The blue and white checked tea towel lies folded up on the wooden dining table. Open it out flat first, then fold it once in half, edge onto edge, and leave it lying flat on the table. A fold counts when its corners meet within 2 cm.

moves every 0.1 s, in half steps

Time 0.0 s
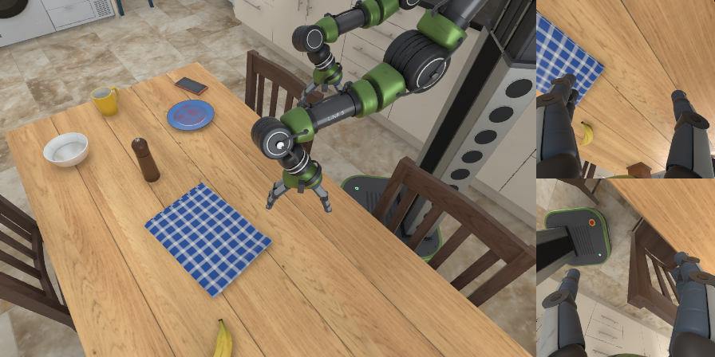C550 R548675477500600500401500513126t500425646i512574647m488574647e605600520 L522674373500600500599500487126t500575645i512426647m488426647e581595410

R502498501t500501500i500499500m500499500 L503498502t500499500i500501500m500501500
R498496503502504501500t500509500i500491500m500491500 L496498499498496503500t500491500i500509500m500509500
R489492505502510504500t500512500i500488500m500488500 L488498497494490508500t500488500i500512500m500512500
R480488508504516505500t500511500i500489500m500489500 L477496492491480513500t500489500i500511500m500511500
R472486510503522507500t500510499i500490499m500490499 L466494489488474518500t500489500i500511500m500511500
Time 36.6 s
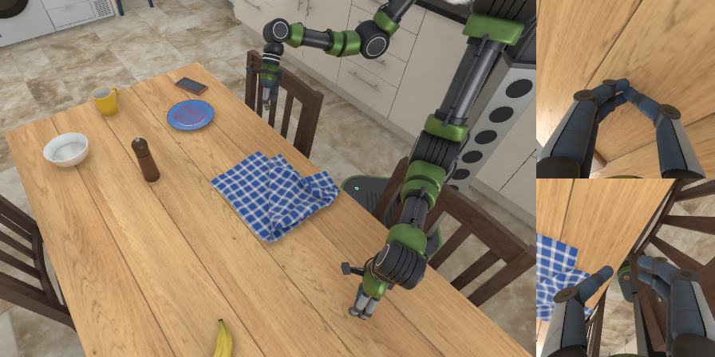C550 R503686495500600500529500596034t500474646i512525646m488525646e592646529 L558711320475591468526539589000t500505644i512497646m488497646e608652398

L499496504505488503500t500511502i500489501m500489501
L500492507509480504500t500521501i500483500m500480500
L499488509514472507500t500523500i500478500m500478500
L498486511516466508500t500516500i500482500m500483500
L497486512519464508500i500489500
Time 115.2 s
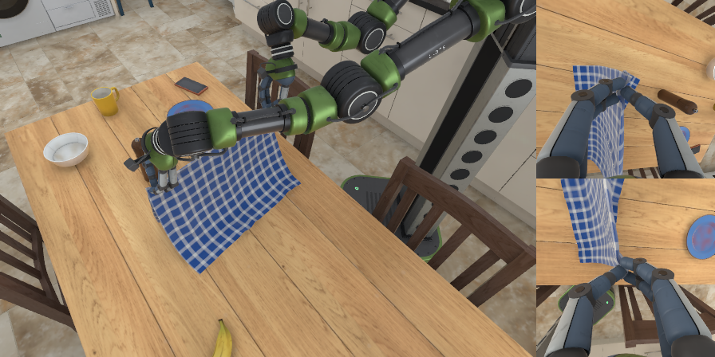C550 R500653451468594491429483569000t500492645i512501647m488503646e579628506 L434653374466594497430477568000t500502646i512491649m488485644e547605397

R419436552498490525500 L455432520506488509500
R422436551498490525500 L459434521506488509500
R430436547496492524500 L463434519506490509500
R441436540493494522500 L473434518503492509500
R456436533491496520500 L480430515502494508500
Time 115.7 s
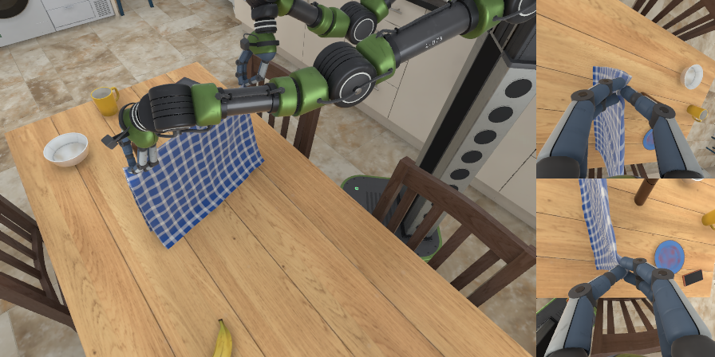C550 R484640461453587486429473565000t500492645i512501647m488503646e571622511 L425639378461592498427470561000t500502646i512491649m488485644e542596399

R472438524488498518500 L488434514502496508500
R483444518489500517500 L493438510
R492454512489500512500 L500450507501500506500
R497464508492500509500 L502460504
R499478504 L505476503
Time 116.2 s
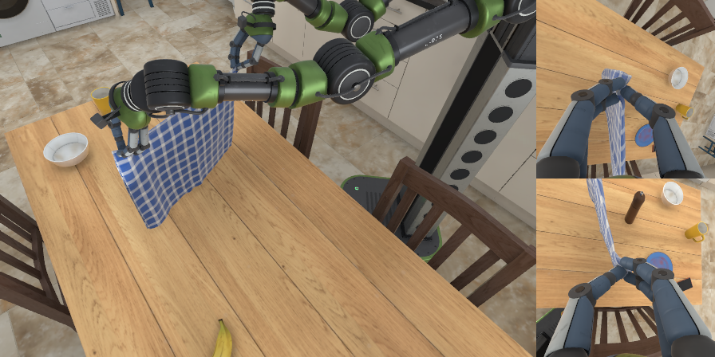C550 R480629464445581479432471567000t500492645i512501647m488503646e570622514 L423628379457590498427467560000t500502646i512491649m488485644e541594399

hold
R502496504
hold
hold
hold
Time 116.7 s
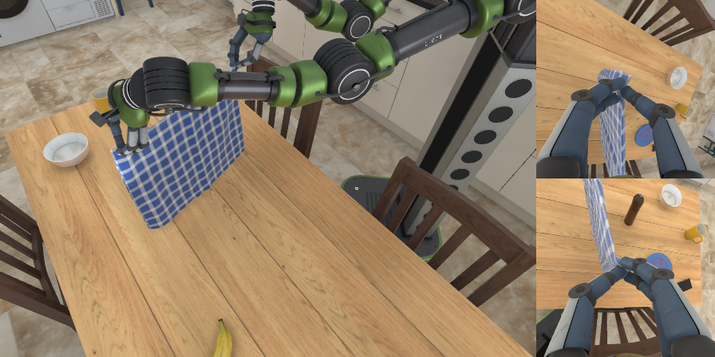C550 R480629464445581479432471567000t500492645i512501647m488503646e570622514 L423627379457590498427467560000t500502646i512491649m488485644e541594399

hold
L505496503
hold
L508496503
hold
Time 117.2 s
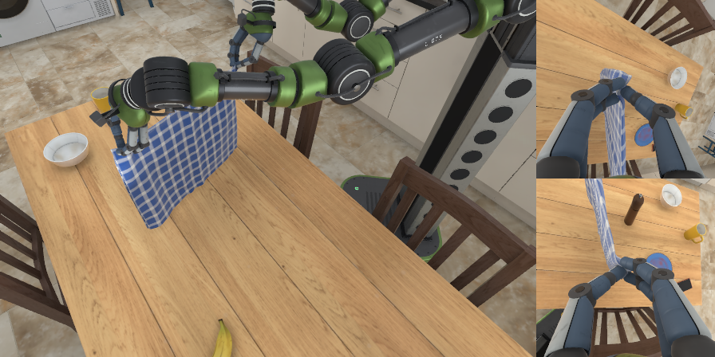C550 R480629464445581479432471567000t500492645i512501647m488503646e570622514 L423627379457590498427467560000t500502646i512491649m488485644e541595399

L506496502
hold
hold
hold
hold
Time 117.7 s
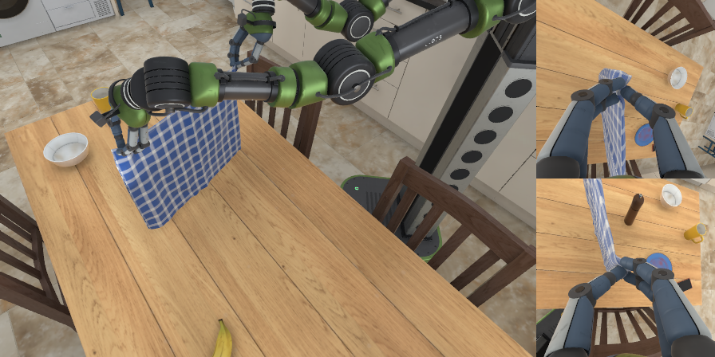C550 R480629464445581479432471567000t500492645i512501647m488503646e570622514 L423627379457590498427467560000t500502646i512491649m488485644e541595399

hold
hold
hold
hold
hold
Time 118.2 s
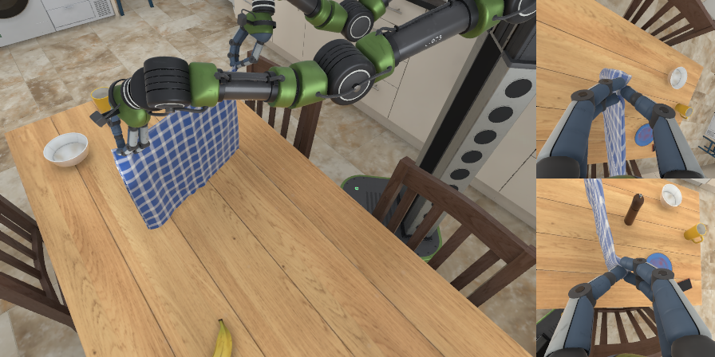C550 R480629464445581479432471567000t500492645i512501647m488503646e570622514 L423627379457590498427467560000t500502646i512491649m488485644e541595399

hold
hold
hold
hold
hold
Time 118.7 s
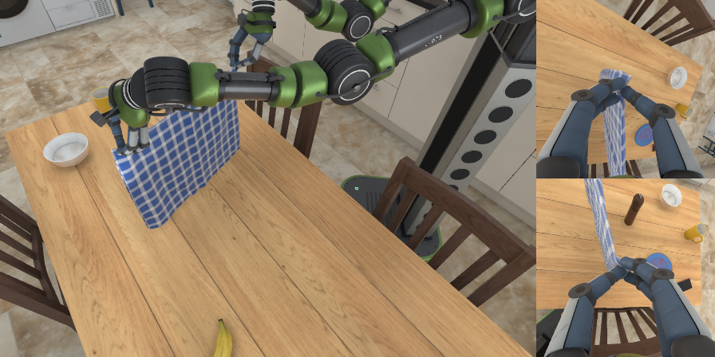C550 R480629464445581479432471567000t500492645i512501647m488503646e570622514 L423627379457590498427467560000t500502646i512491649m488485644e541595399

hold
hold
hold
hold
hold
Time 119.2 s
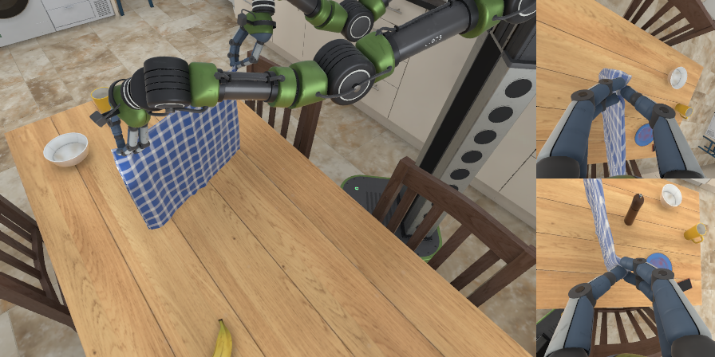C550 R480629464445581479432471567000t500492645i512501647m488503646e570622514 L423627379457590498427467560000t500502646i512491649m488485644e541595399

hold
hold
hold
hold
hold
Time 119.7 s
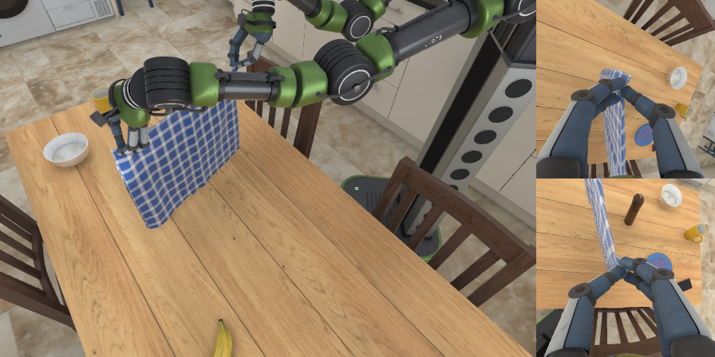C550 R480629464445581479432471567000t500492645i512501647m488503646e570622514 L423627379457590498427467560000t500502646i512491649m488485644e541595399

R519504489504500498500 L523504491
R540512476509500494500 L542512478500498500500
R565526457516500491500 L567530458501498498500
R581538444521500487500 L582542447504500498500
R591554436525500485500 L592558442t500487493i500517493m500503499
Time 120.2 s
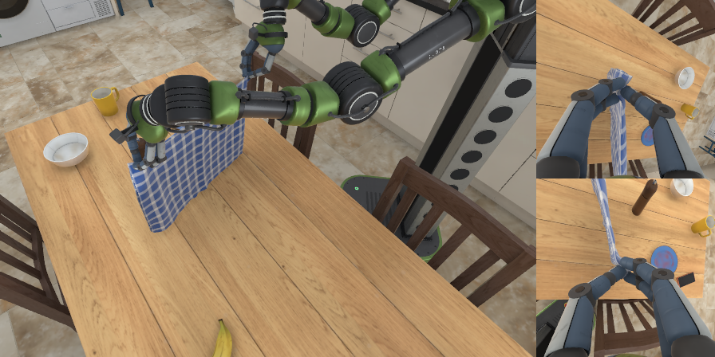C550 R491634456450585487430469564000t500492645i512501647m488503646e573624509 L434633372458591499427467559000t500502646i512491649m488485644e547606397

R591566436526500484500 L596568440t500484491i500519492m500505498
R590576438526500484500 L594576440501500498500t500482490i500521491m500507498
R588580441523500484500 L591582443502500497500t500483490i500520491m500505498
R587586443520500485500 L587588446t500488494i500516494m500501500
R586590445518500488500 L585592446
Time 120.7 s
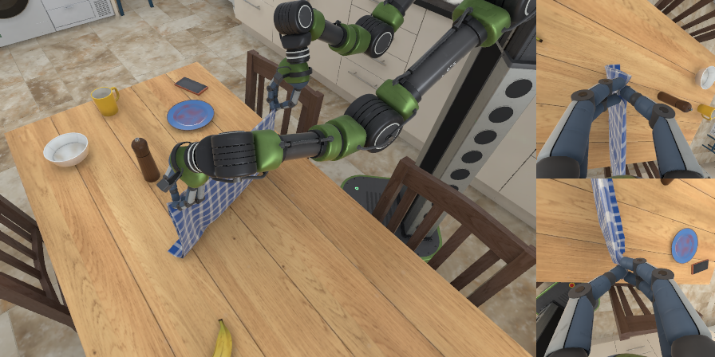C550 R508650444460591502426466559000t500492645i512501647m488503646e583628499 L452649360459591500427467559000t500501645i512491649m488487644e561622392

R584592443513500492500 L585594446
R583594445510500492500 L585592446
R583594445509500494500 L585594446i500516493
R585594446509500494500 L585594446
R585594446508500496500 L585594446
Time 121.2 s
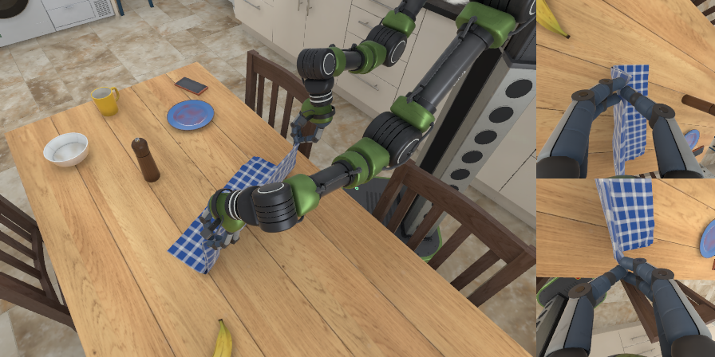C550 R528673430465593511424465555000t500492645i512501647m488503646e593632494 L472672346459591500427467559000t500501646i512491649m488487644e574632390

R585594446505498496500 L585594446
R583594445 L582592447
R582592447 L584594448
R584594448 L585592446
R584594448 L585594446
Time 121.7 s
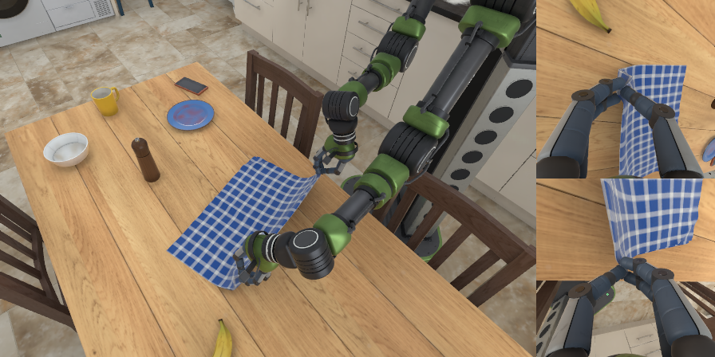C550 R545694418467593513423465554000t500492645i512501647m488503646e602635490 L489693334459591500426467559000t500501646i512491649m488487644e583637387

R581588448 L581588448
R576580452 L574580451
R567568458498500499500 L564568459
R557558466 L556556468
R544542474 L544540474
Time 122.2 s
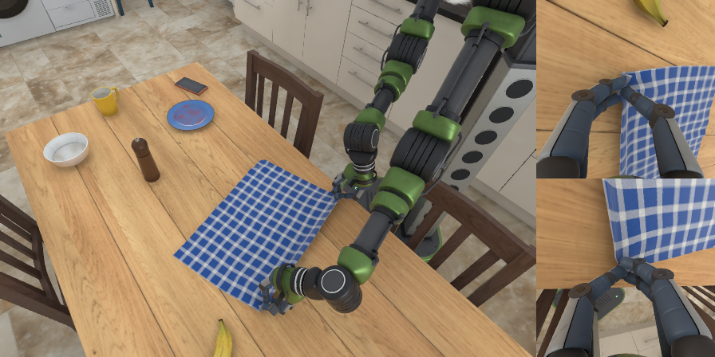C550 R560711408467594513423465554000t500492645i512501647m488503646e607633484 L504710324459591500426467559000t500501646i512491649m488487644e588634380

R535530480 L535528480
R525518488 L523518487
R517512492 L517510492
hold
hold
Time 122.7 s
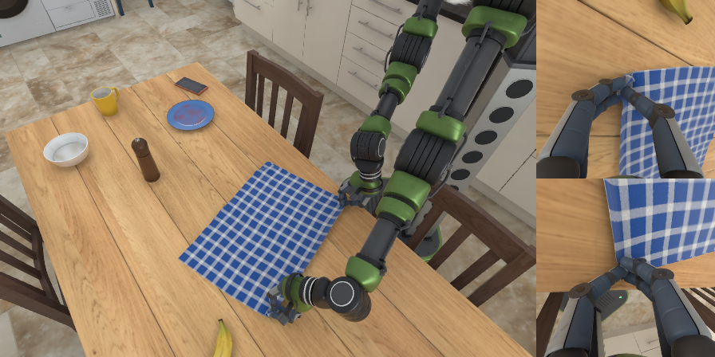C550 R564714405467594512423466554000t500492645i512501647m488503646e608631481 L508714321459591500426467559000t500501646i512491649m488487644e588631376

L503496502
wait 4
L501496503
hold
hold
hold
R507498500498500496500t500524487i500481489 L506496499498498496500t500489494
R512498496496500492500t500512493i500493495m500495496 L509496497496498492500t500500497i500505496m500495501
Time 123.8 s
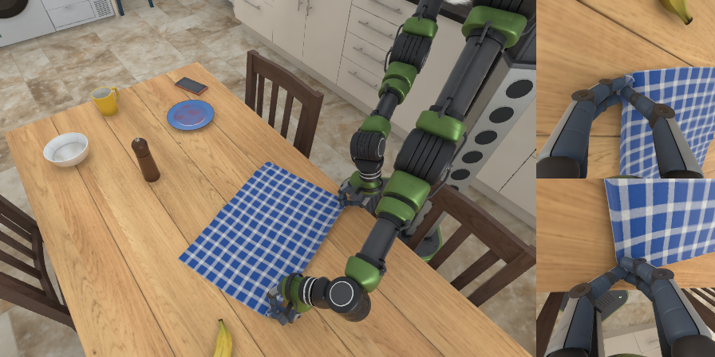C550 R564714405468594512423467554000t500492645i512501647m488503646e608631481 L508714321460592500426468559000t500501646i512491649m488487644e588631375

R513498495492500490500t500488500i500518500m500515500 L513498495492496490500t500520501i500486499m500484503
R514498493491498489500t500476501i500532500m500531501 L516496494491496489500t500531500i500475498m500477502
R513498495491498489500t500467501i500531500m500531501 L516498494491496489500t500530501m500480501
R514498493492498487500t500475501i500526500m500526501 L516498494492496487500t500524499i500479499m500482500
R516502494492498487500t500480500m500513499 L516500494493496488500m500485500
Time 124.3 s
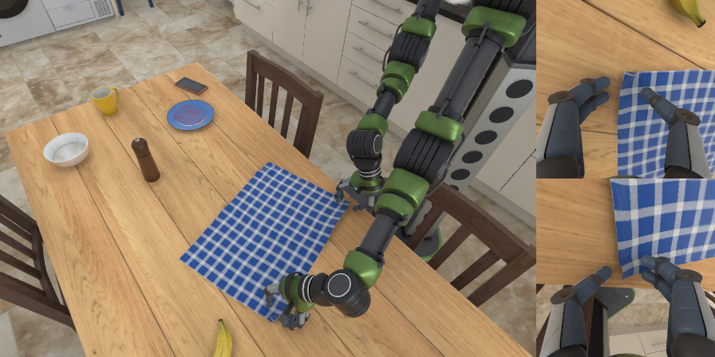C550 R567714403475597506420476556046t500469645i512532647m488533647e607631482 L510713319467594493422477558047t500533646i512468647m488468646e589634379

R516504494492498487500t500484500i500507500m500506500 L516502494493496488500i500494500m500487501
R516504494492498487500t500486500i500502500 L516502494493496488500t500502500m500489501
R516502494493500488500 L516500494492496487500
R511488498495502489500 L515488496m500492501
R507470500497504491500t500496501 L512470496496500495500
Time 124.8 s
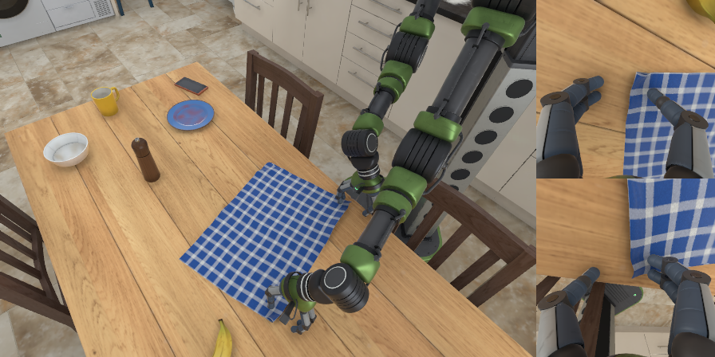C550 R570714401485599500418487556068t500454645i512538647m488539647e606631483 L513713317476596487419488557062t500539645i512462647m488456647e590637381

R501446506498508489500t500504501 L512442496496500495500m500501500
R497428512498510489500t500507501 L515424496496498495500m500506500
R487424527498514489500t500508500 L524418497497498493500m500507500
R475426544497516493500 L531418494499496494500
R466430561496518495500 L539420492500496493500
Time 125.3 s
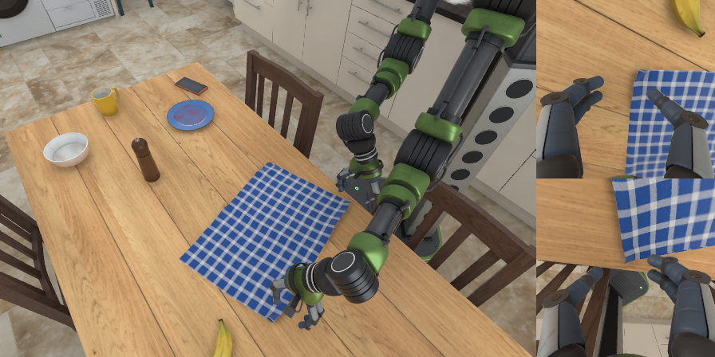C550 R568700405493600499423495563061t500460645i512538647m488539647e606636489 L517699315480597485418492556060t500539645i512462647m488460647e593640385

R458432573498520496500 L544422491501496491500
R456434576498520496500 L544422491501496491500
R457438575499518497500 L543424493501496491500
R463444569499516497500 L541432494
R465450563498516499500 L539440492502498494500
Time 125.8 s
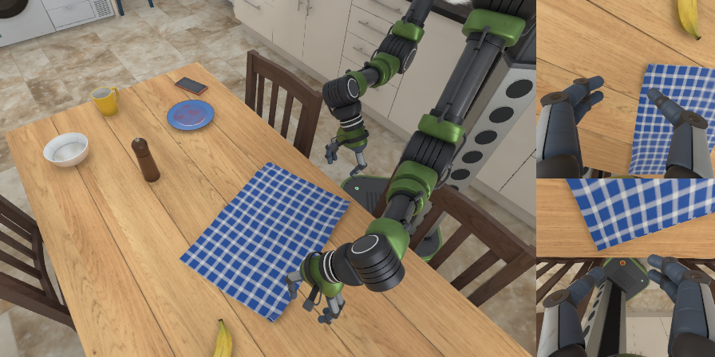C550 R558686420495600498432498573061t500461645i512538647m488539647e605642500 L526683313486598485416497554060t500539645i512462647m488461647e595641384

R470458555498514499500 L532448492502498494500
R473462547498512499500 L528454495502498494500
R479470539501508498500 L522462496501498496500
R484474530500506500500 L518470498
R492484519500504500500 L513480499499498497500
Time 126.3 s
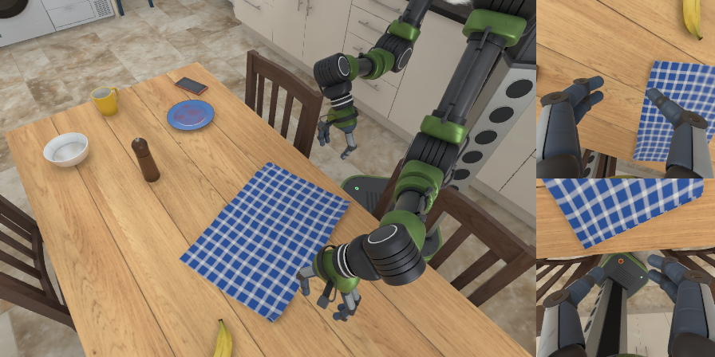C550 R552679430496600497438500579061t500461645i512538647m488539647e604644505 L532674312490598486415499553060t500539645i512462647m488461647e596640382

hold
R501496503
hold
hold
hold
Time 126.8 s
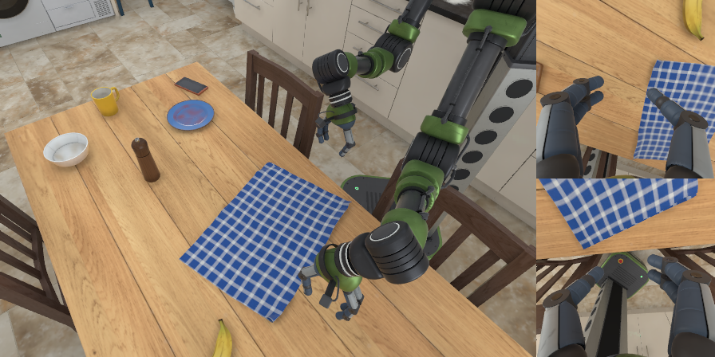C550 R552678431496600497439500579061t500461645i512538647m488539647e604644505 L532673312491599485415500552060t500539645i512462647m488461647e596640382

hold
hold
L502498501
hold
hold
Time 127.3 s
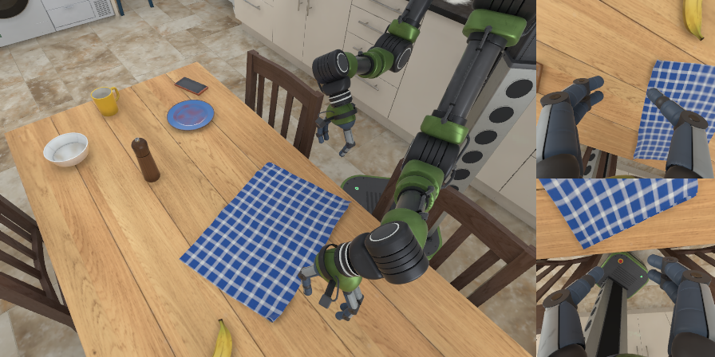C550 R552678431496600497439500579061t500461645i512538647m488539647e604644505 L532673312491599485415500552060t500539645i512462647m488461647e596640382

hold
hold
hold
hold
hold
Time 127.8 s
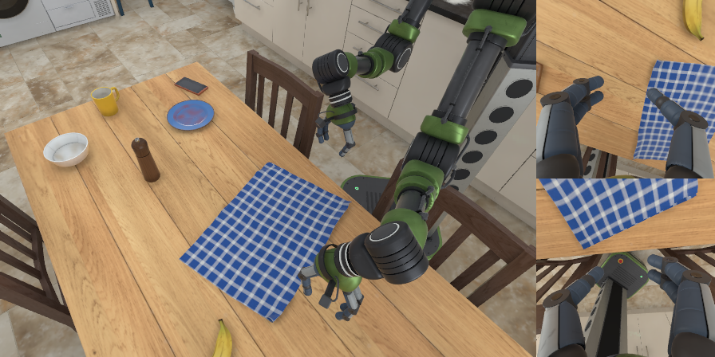C550 R552678431496600497439500579061t500461645i512538647m488539647e604644505 L532673312491599485415500552060t500539645i512462647m488461647e596640382

done
